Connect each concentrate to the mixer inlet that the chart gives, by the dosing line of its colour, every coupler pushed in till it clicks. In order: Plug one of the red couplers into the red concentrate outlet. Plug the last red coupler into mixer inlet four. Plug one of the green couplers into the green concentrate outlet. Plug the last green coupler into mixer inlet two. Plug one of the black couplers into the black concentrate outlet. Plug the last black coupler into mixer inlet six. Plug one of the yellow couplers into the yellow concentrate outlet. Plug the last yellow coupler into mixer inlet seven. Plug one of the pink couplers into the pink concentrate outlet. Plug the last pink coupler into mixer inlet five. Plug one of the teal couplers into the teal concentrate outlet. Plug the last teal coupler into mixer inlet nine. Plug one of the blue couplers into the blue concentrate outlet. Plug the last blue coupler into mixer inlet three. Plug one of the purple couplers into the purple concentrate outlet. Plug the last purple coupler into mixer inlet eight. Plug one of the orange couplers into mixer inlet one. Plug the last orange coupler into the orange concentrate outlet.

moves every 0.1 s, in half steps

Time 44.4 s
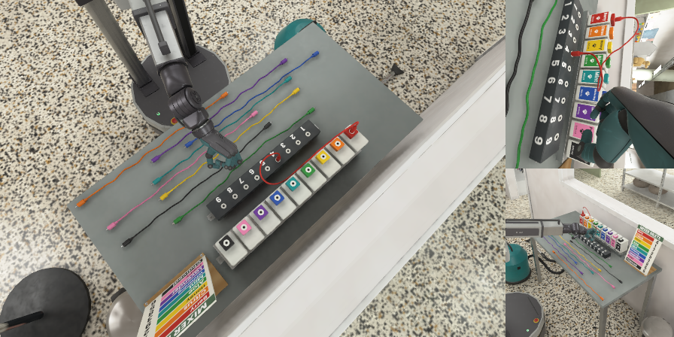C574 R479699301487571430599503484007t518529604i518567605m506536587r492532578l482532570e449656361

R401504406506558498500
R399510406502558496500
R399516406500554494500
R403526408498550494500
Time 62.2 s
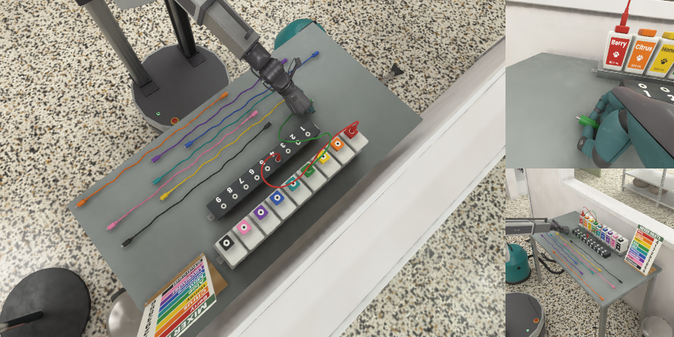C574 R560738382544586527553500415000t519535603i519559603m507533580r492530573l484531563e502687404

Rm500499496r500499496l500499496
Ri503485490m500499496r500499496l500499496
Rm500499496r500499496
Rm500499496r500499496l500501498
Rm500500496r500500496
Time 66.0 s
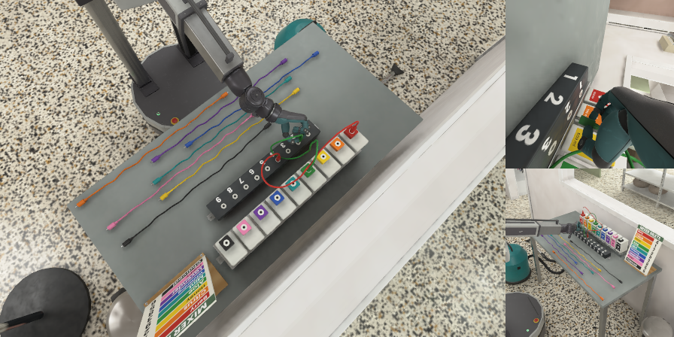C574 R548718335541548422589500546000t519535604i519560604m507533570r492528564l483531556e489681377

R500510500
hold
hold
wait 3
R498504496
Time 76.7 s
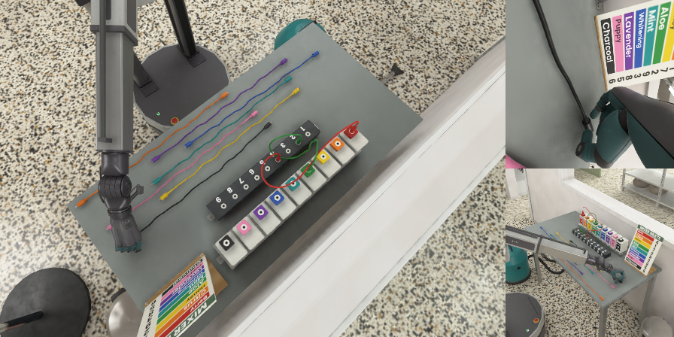C574 R399735250451577459564500423007t517529604i518567606m506536587r492531578l482532570e405686313

R500512500
hold
R500504500
Ri500498499
Rt500504500i500495499
hold
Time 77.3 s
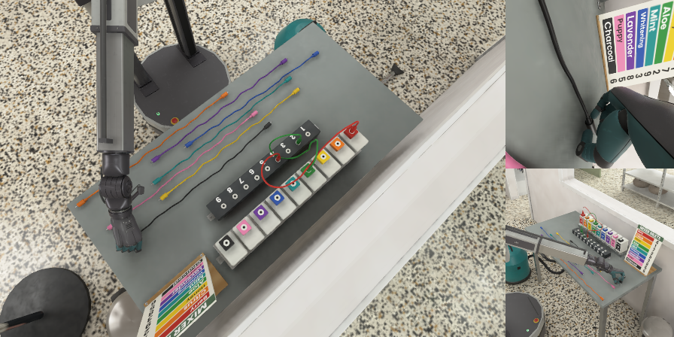C574 R399736250451577459564500423006t517530604i518566605m506536587r492531578l482532570e405688313

hold
Rt500502500i500496500
Rt500502500i500496500
Rt500502500i500496499
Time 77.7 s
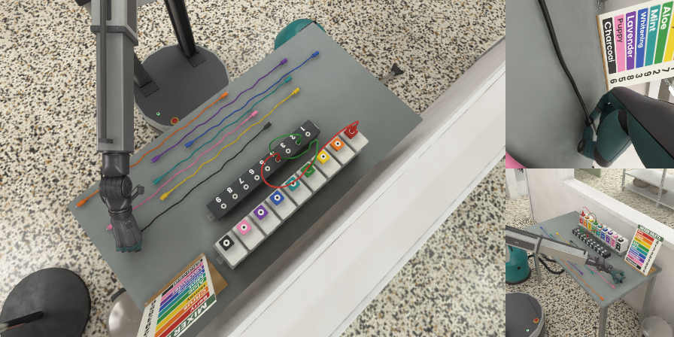C574 R399736250451577459564500423001t517534604i518562605m506536587r492531578l482532570e405688313

Rt500499500i500499500
Rt501504497i501494497m500499498r500500498l501500499
Rt501510494i502489493m500498496r500499496l501499496
Rt502515491i503485490m500498496l502499496
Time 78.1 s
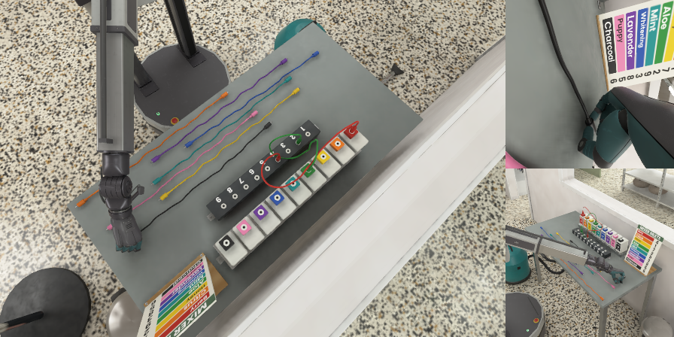C574 R399736250451577459564500423000t518535603i519560604m506536585r492531577l482532569e405688313

Rt502514493i503487492m500498496r500499496l502499496
Ri503488494m500498496r500499496l502500496
Rt502515492i502487493m500498496r500499496l501499496
Rt502513493i503489494m500499496r500499496l501499496
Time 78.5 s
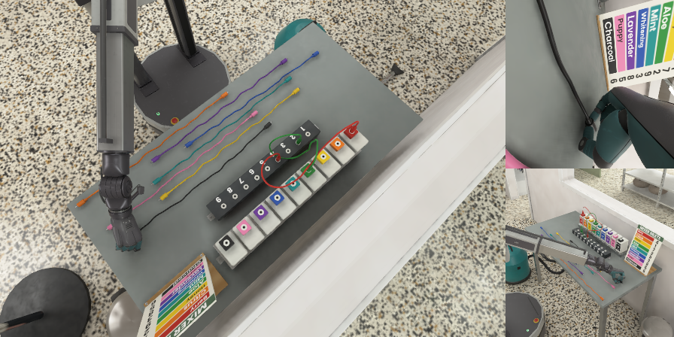C574 R399736250451577459564500423000t517535604i519559603m507533580r492530573l484531563e405688313

Rt502515491i503487492m500499496r500499496l501499496
Rm500499496r500499496
Rm500499496r500499496
Rm500499496r500499496l500501499
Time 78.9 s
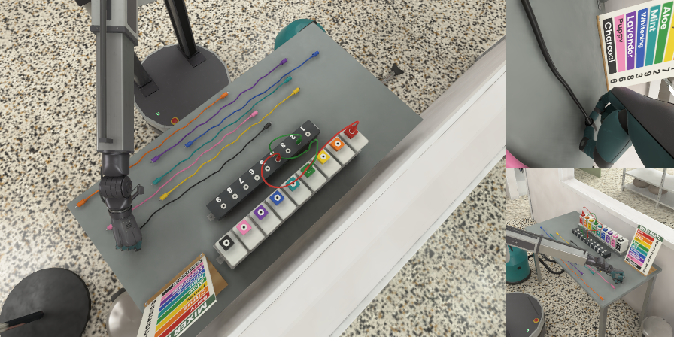C574 R399736250451577459564500423000t517536604i519559603m507532576r492528569l484530559e405688314

Rm500500496r500500496l500501499
hold
R502498498t503515490m500500497r500500497l500501499
R502478498
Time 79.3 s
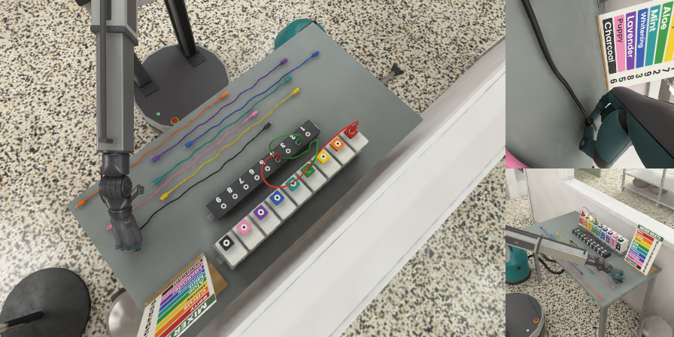C574 R399736250451577459564500423000t517536604i519559603m507532571r492528566l483531557e405688313

R504450498498502498500t503513491i502488493m500501498r500500497
R512420501493508487500t502509494i501492497
R522398504490516475500t501506496i499494498
R534382505487522465500t502506496i496493496
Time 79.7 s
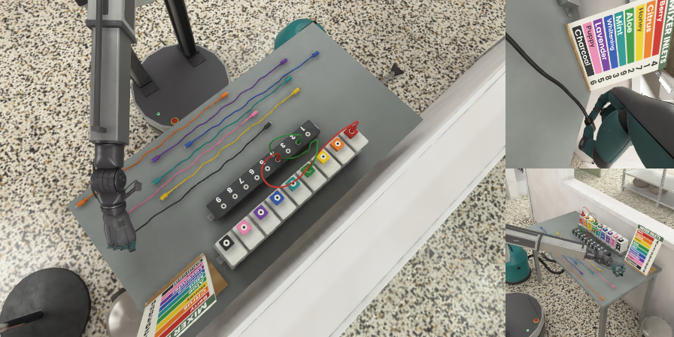C574 R403718250457580458557488419000t518536604i519560605m507533570r492528564l483531557e406676316

R540380505485526457500t502507495r499501498
R542382505486530451500t502509494i502491495
R542388505488530447500t501511493i502489494
R548398506488528445500t501512492i502488493
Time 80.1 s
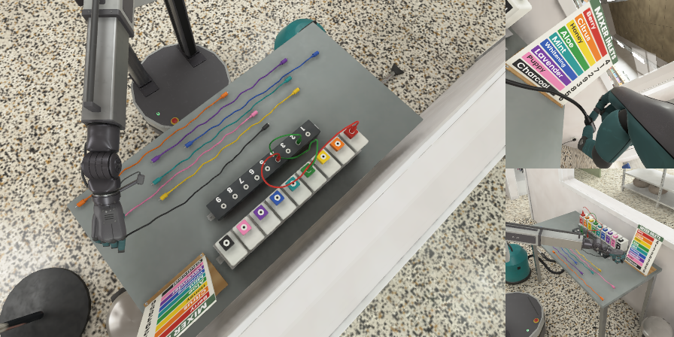C574 R412694251479588457530464412000t519536604i519560604m507533570r492529564l483531556e410658321

R556406506488526443500t501514491i502487492
R564418507492524443500t502515490i503486491
R573426510494522441500
R583440510496522440500
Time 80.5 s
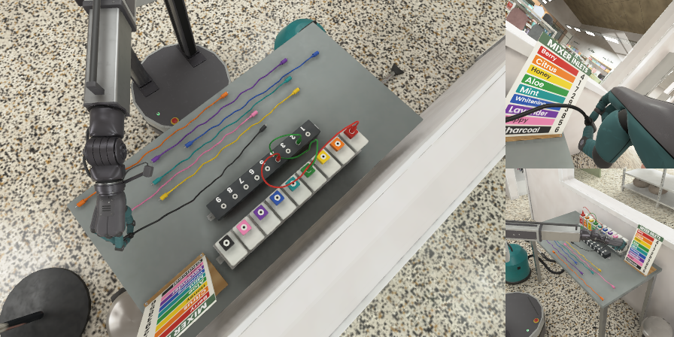C574 R427677253508588453497453412000t518536604i519559604m507533570r492529564l483531556e417646325

R589452511498520440500
R599464511500518440500
R603474512503516438500
R612486510507514438500
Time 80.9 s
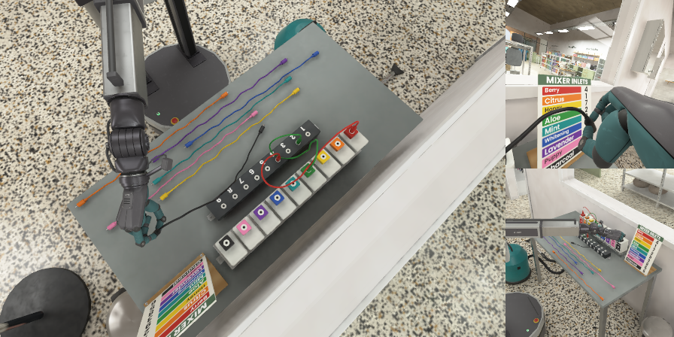C574 R449670255538578450466462414000t518536604i519559604m507533570r492529564l483531556e430642328

R618500511511514439500
R618522507514512445500
R610544502516512451500
R583570494517512459500
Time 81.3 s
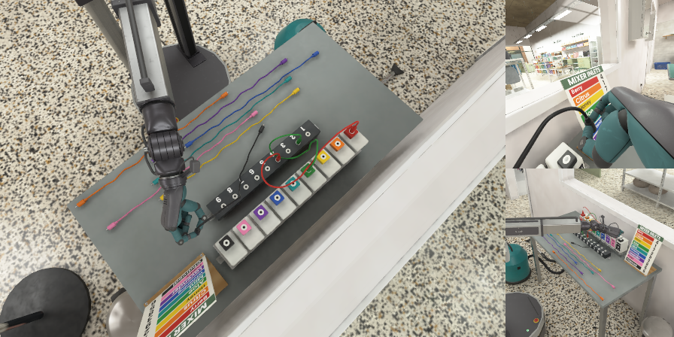C574 R470674256559565452450483415000t518536604i519559604m507533570r492529564l483531556e446647328

R551586490516512469500
R527580488513508481500
R515560491509504491500
R506532496
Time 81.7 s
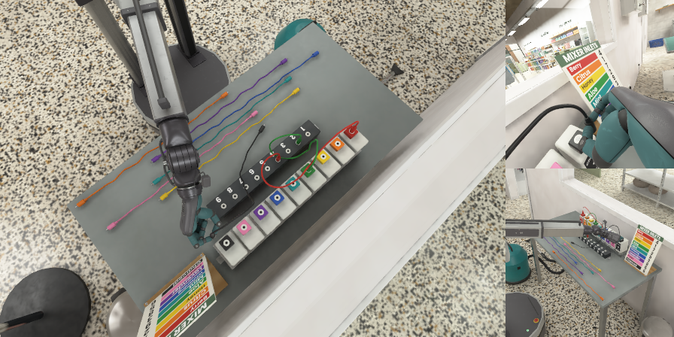C574 R479690254566559454443500418000t518536604i519559604m507533570r492529564l483531556e453659325

R502510498t501512492i502491495
Rt501507495i501495498
hold
hold
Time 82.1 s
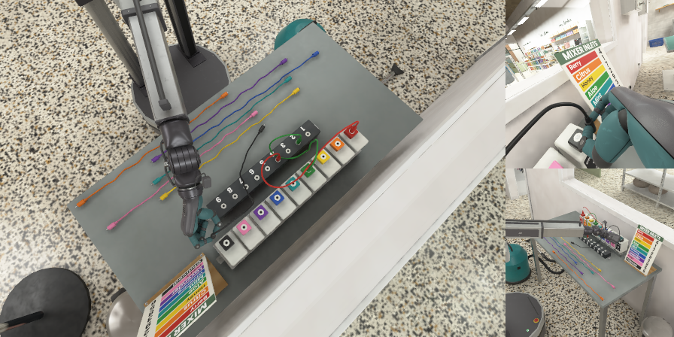C574 R479691254566559454443500418000t518536604i519560605m507533570r492529564l483531556e453660324

R500500500
hold
hold
hold
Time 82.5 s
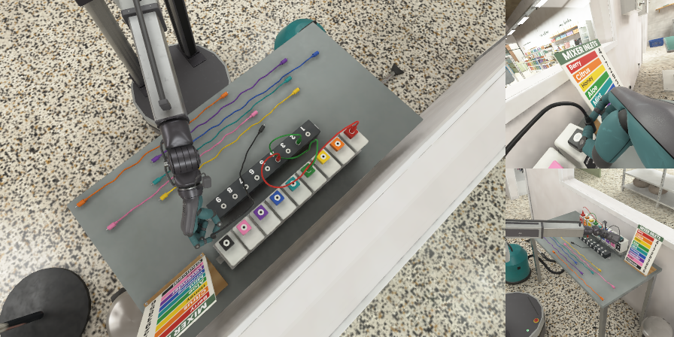C574 R479691254566559454443500418000t519536604i519560605m507533570r492529564l483531556e453660324

hold
hold
R521502490
R540506479
R544510477
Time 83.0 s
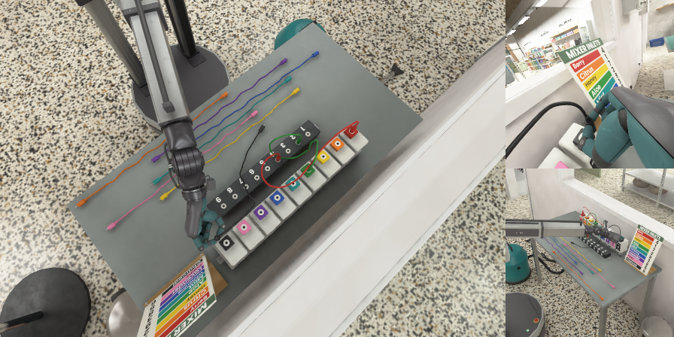C574 R483691252566559454443500418000t519536604i519560605m507533570r492529564l483531556e456661322

R533514482
R519510489
R506504496
hold
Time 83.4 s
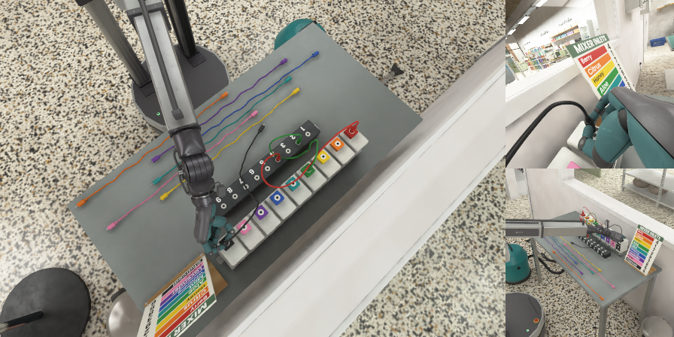C574 R487693249566559454443500418000t519536604i519560605m507533570r492529564l483531556e460662319

hold
hold
hold
Rt499506496i501493496
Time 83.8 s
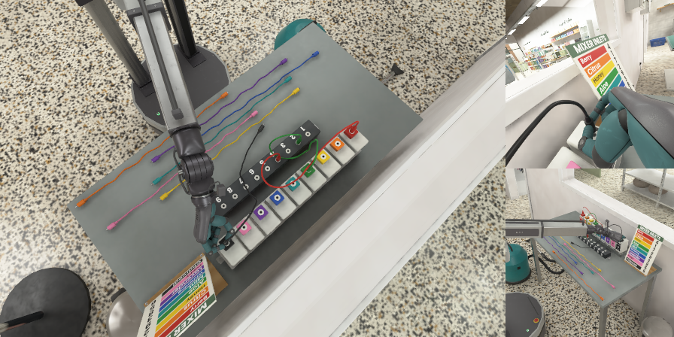C574 R487693249566559454443500418000t519536603i519560605m507533570r492529564l483531556e460662320

R500502500
R500506498
R500508498502500500500
R500510498
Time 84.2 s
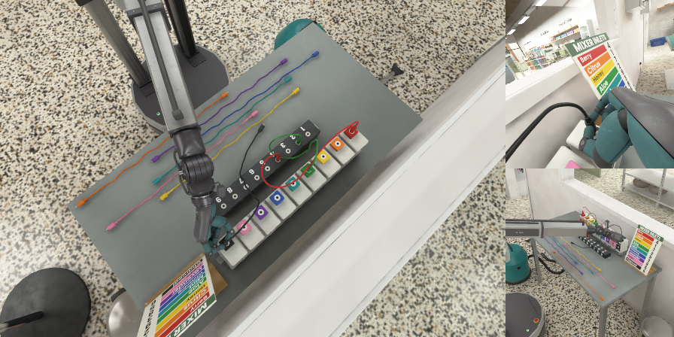C574 R487694249566560455443500418000t517536603i519560605m507533570r492529564l483531556e460663319

R500512500
R500514500t501507496i502492496
R500514498t501509495i502491495
Rt500511493i502489494
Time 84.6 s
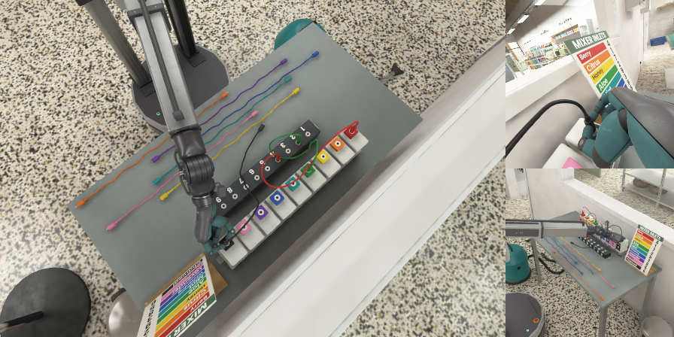C574 R487696249566560455443501418000t519535604i519560604m507533570r492529564l483531556e460664319

Rt500512492i502488493
Rt500514491i502487493
Rt500516490i503486492
hold
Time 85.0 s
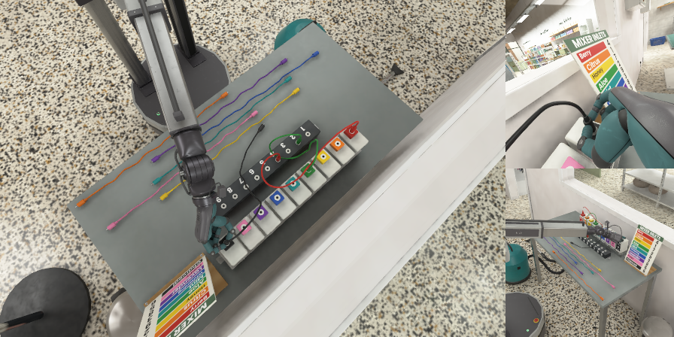C574 R487696250566560455443501418000t520535604i521559603m507533570r492529564l483531556e461665319

hold
R498510496i503487493
R496516496t500519486i503484490
R496520496t500520485
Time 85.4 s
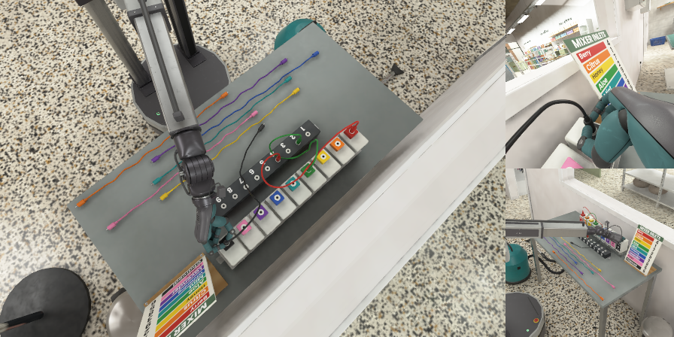C574 R487696249566560455443501418000t520535604i519558603m507533570r492529564l483531556e460665319

R496522496
R498522494
R498522494
hold
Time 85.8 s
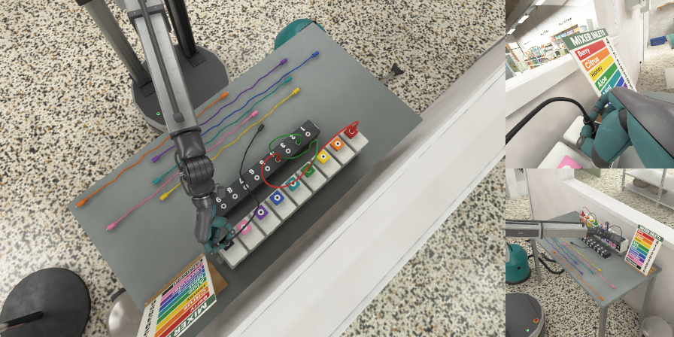C574 R487698249566559455443500418000t521535605i520558603m507533570r492529564l483531556e460667319

hold
R498510498t499516489i502488494r500500499
R498506500t499506497i500496498
R498504500500500500500t500499500i501500500r499500500l499500500
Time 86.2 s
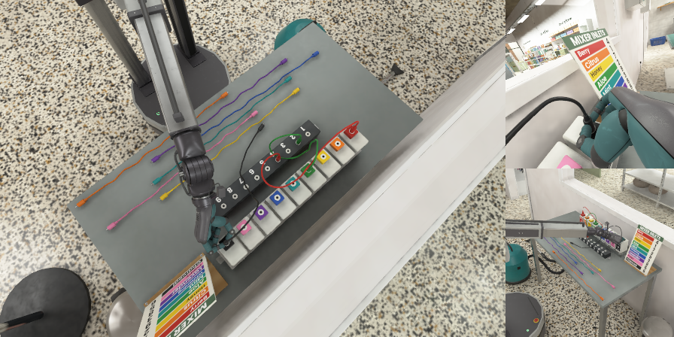C574 R487698249566560455443500418000t521535605i519558603m507533570r492529564l483531556e460666319

R498504500i501501500r499500500l500500499
R500502498t500498500r500500499l501500500
R498498500i500501500r501500500l501500500
R487484507t500496501i500502500
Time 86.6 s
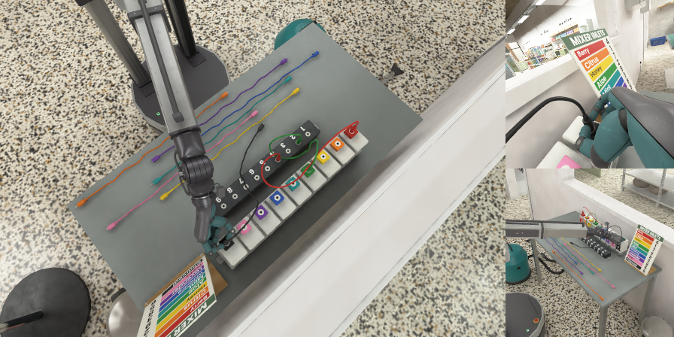C574 R486698250566560455443500418000t522533605i520560603m507533570r492529564l483531556e460666320

R475464516t498494499i499506501m500500505r500500503l500500502
R460438525498500502500t497495499m500501510l500500508
R451416532496498502500t497498499i499504502m500501511r499502509l500500510
R453398543496496506500t498501499i499502501m500503510l500501510
